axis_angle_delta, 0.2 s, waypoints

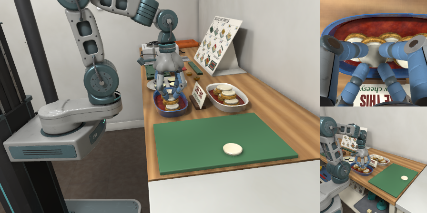R 450 106 64, 0 0 -100, 56 83 0, 28, tips 0 -24 156, 24 0 156, 0 23 156, -23 0 156. Base. Camera 497 -712 390, -10 90 -42, 99 7 -8

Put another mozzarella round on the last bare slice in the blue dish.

position: 0.0 0.0 0.0; rotation: 0.38 0.87 0.30 0.2; gripper: 4.5; thumb: 0.0 -0.8 0.2; index: 0.8 0.0 0.2; middle: 0.0 0.9 0.2; ring: -0.9 0.0 0.2
base: 0.0 0.0 0.0
